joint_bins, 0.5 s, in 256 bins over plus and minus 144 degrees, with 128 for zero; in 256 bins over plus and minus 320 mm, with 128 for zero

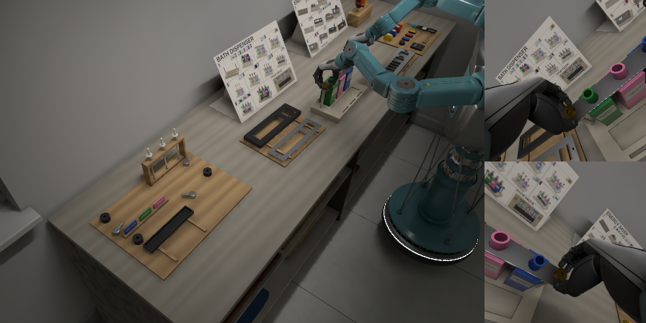R joints 105 21 -106 91 -121 80 -82, 592 -112 156, 0 0 -100, 92 -39 0, 26, tips 14 27 124, 24 68 125, 6 67 124. L joints 90 29 -84 80 58 -63 43, 644 133 155, -1 0 -100, -98 21 1, 26, tips 16 -27 124, 24 -68 125, 6 -69 125. Torso joints 286. Base. Camera 378 1563 1139, 29 -64 -72, -91 -42 1

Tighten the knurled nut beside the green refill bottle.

128 138 127 127 144 99 72 74 128 127 128 128 128 128 128 128 128 128 114 129 116 118 101 169 74 127 129 128 128 128 128 128 128 128 128 128 128 128
